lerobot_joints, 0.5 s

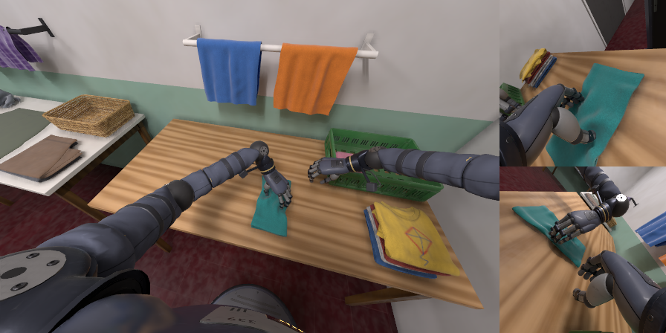R joints 94 32 -133 68 -5 43 68, 600 -154 75, 14 18 -97, -4 98 17, 28, tips 15 26 124, 21 68 125, 4 68 125, -13 69 121, -28 71 109. L joints 49 13 -55 67 82 -86 -82, 503 9 20, 0 -2 -100, 52 85 -2, 69, tips 15 -10 125, 21 -93 126, 4 -95 125, -12 -93 122, -27 -94 107. Torso joints 698. Base. Head 14 48. Camera 126 19 628, 65 16 -74, 24 -97 0
{"right_j1.pos": 94.1, "right_j2.pos": 32.5, "right_j3.pos": -133.3, "right_j4.pos": 68.0, "right_j5.pos": -4.7, "right_j6.pos": 43.3, "right_j7.pos": 68.0, "right_grip.pos": 29, "right_thumb_x.pos": 15.1, "right_thumb_y.pos": 25.8, "right_thumb_z.pos": 124.3, "right_index_x.pos": 21.3, "right_index_y.pos": 68.4, "right_index_z.pos": 125.4, "right_middle_x.pos": 4.1, "right_middle_y.pos": 68.1, "right_middle_z.pos": 125.3, "right_ring_x.pos": -12.6, "right_ring_y.pos": 68.5, "right_ring_z.pos": 121.4, "right_little_x.pos": -27.5, "right_little_y.pos": 70.6, "right_little_z.pos": 109.1, "left_j1.pos": 49.3, "left_j2.pos": 13.0, "left_j3.pos": -54.8, "left_j4.pos": 66.9, "left_j5.pos": 82.2, "left_j6.pos": -86.0, "left_j7.pos": -81.9, "left_grip.pos": 72, "left_thumb_x.pos": 15.0, "left_thumb_y.pos": -9.5, "left_thumb_z.pos": 125.4, "left_index_x.pos": 20.9, "left_index_y.pos": -92.6, "left_index_z.pos": 126.5, "left_middle_x.pos": 3.8, "left_middle_y.pos": -94.8, "left_middle_z.pos": 125.1, "left_ring_x.pos": -12.2, "left_ring_y.pos": -92.7, "left_ring_z.pos": 121.7, "left_little_x.pos": -27.5, "left_little_y.pos": -94.1, "left_little_z.pos": 107.3, "t1.pos": 697.9, "forward.pos": 0.0, "left.pos": 0.0, "turn_left.pos": 0.0, "pan.pos": 13.9, "tilt.pos": 48.1}

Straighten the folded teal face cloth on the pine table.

{"right_j1.pos": 92.5, "right_j2.pos": 32.0, "right_j3.pos": -130.7, "right_j4.pos": 66.9, "right_j5.pos": -7.5, "right_j6.pos": 43.7, "right_j7.pos": 69.6, "right_grip.pos": 28, "right_thumb_x.pos": 14.5, "right_thumb_y.pos": 25.6, "right_thumb_z.pos": 125.0, "right_index_x.pos": 21.2, "right_index_y.pos": 68.0, "right_index_z.pos": 125.4, "right_middle_x.pos": 4.1, "right_middle_y.pos": 67.4, "right_middle_z.pos": 125.3, "right_ring_x.pos": -12.6, "right_ring_y.pos": 68.6, "right_ring_z.pos": 121.3, "right_little_x.pos": -27.5, "right_little_y.pos": 69.9, "right_little_z.pos": 109.1, "left_j1.pos": 49.6, "left_j2.pos": 14.2, "left_j3.pos": -53.5, "left_j4.pos": 69.2, "left_j5.pos": 83.0, "left_j6.pos": -86.7, "left_j7.pos": -78.1, "left_grip.pos": 80, "left_thumb_x.pos": 14.9, "left_thumb_y.pos": -1.7, "left_thumb_z.pos": 124.3, "left_index_x.pos": 20.9, "left_index_y.pos": -92.0, "left_index_z.pos": 125.5, "left_middle_x.pos": 3.8, "left_middle_y.pos": -92.6, "left_middle_z.pos": 125.1, "left_ring_x.pos": -12.2, "left_ring_y.pos": -93.5, "left_ring_z.pos": 121.7, "left_little_x.pos": -27.4, "left_little_y.pos": -94.4, "left_little_z.pos": 107.6, "t1.pos": 698.4, "forward.pos": 0.1, "left.pos": 0.0, "turn_left.pos": 0.0, "pan.pos": 13.8, "tilt.pos": 48.1}
